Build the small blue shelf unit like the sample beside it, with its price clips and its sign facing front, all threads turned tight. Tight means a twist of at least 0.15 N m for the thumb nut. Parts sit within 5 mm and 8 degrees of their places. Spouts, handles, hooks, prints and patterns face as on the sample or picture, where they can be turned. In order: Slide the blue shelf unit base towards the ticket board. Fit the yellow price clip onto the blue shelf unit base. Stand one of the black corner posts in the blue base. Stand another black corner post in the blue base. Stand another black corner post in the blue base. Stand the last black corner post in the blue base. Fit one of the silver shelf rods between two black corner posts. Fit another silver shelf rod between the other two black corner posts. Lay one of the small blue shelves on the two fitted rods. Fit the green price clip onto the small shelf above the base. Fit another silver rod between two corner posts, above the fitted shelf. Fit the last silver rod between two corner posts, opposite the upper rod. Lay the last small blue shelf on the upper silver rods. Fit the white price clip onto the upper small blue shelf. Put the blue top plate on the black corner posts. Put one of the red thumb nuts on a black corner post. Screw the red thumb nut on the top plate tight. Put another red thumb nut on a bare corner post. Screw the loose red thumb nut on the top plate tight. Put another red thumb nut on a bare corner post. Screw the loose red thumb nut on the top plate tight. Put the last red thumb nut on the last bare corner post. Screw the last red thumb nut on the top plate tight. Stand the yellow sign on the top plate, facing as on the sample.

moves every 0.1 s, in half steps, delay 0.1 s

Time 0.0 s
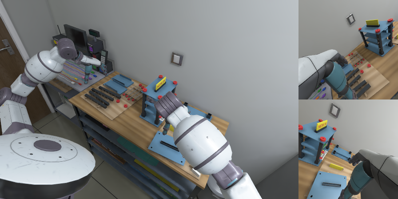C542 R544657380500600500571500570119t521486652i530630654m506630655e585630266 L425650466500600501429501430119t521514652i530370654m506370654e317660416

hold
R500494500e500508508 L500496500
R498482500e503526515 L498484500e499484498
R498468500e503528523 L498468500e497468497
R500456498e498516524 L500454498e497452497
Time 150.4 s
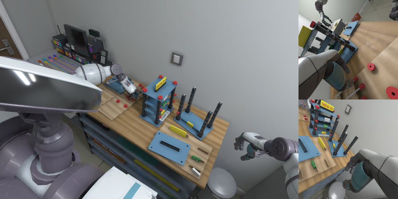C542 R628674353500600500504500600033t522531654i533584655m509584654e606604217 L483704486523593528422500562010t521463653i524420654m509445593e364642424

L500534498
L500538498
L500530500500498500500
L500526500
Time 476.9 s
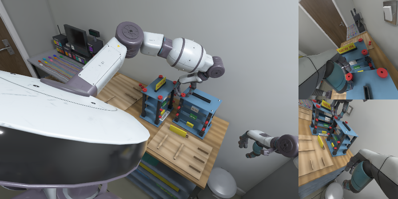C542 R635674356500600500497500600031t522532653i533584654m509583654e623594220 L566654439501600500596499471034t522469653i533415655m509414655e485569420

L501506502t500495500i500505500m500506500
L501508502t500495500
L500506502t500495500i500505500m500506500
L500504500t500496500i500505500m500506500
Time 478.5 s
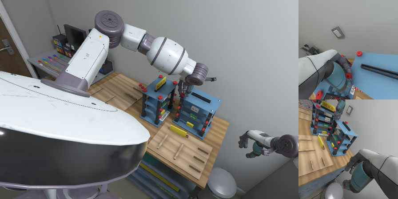C542 R635674356500600500497500600031t522532653i533584654m509583654e623595220 L566656439500600500511500401018t522462653i533424654m509423655e464561426

L496500499499604498500e387516526
L498500500499600498500
L498500500499594498500e411526518
L498500501497584497500
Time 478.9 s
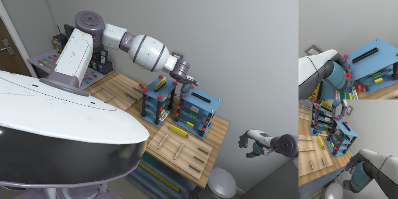C542 R635674356500600501497500600031t522532653i533584654m509583654e623594220 L566655439500600500440500420018t523462653i533424654m508423655e443563431

L498500501497572497500
L498500501497566497500e461520507
L498500501499562498500
L500500502498558500500e480550514
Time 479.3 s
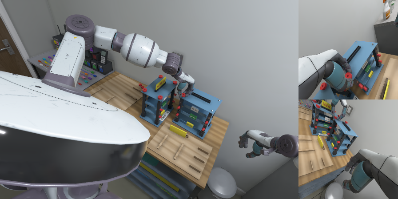C542 R635674356500600500497500600031t522532653i533584654m509583654e623595220 L565655439500600500407500462018t523462653i533424654m508422655e431568433

L500500500496556499500e478586522
L500500500496560499500t499487496e487602521
L498500501498562500500e502594517
L500500502498566500500
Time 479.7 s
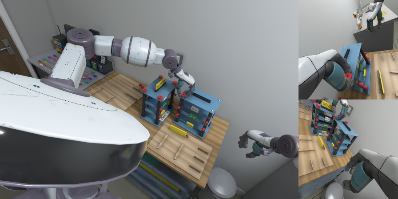C542 R635674356500600500497500600031t522532653i533584654m509583654e623595220 L565655439501600500400501505018t522462653i533424654m508422655e427583436

L500500500498570500500
L500498500500574500500
L502500500500582502500e570530500
L502500500500592502500
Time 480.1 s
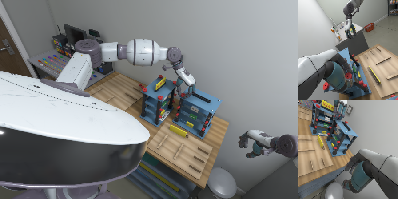C542 R635674356500600500497500600031t522532653i533584654m509583654e623594220 L565655440501600500416501555018t522462653i533424654m508422655e433596438

L502498500500574502500
L502498500500536502500e542502496
L500498500
hold
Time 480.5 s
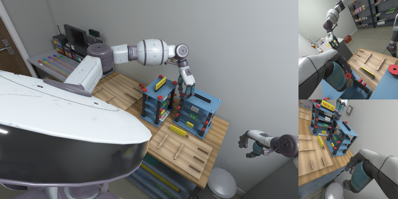C542 R635674356500600500497500600031t522532653i533584654m509583654e623595220 L565655440501600499446502584018t522462653i533424654m508423655e447600437

Lt498491498i500504499m501506498
hold
Lt499493498i500503499m500504498
Lt500497500i499500500m499501500
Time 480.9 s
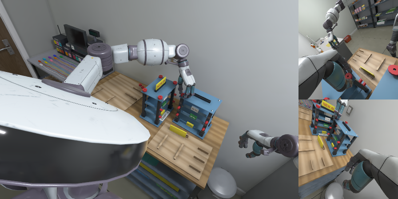C542 R635674356500600500497500600031t522532653i533584654m509583654e623595220 L565655440501600499445501584019t521463653i534425654m510422655e447599437

L498496500t501500500i499499500m499500500
Lm500499500
L500494500t501500499i500499500
Lt500501499i500498500m500499499
